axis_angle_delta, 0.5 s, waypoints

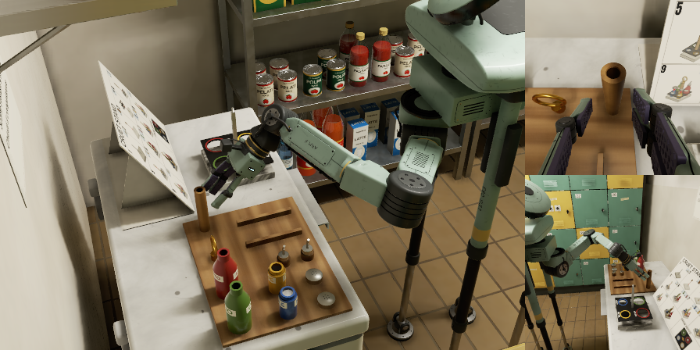R 762 -44 117, 71 0 -71, 0 -100 0, 50. Camera 982 1162 1181, -21 -74 -64, -95 31 -4

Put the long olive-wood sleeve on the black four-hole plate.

position: 3.1 -0.1 -3.1; rotation: 0.08 0.05 1.00 0.5
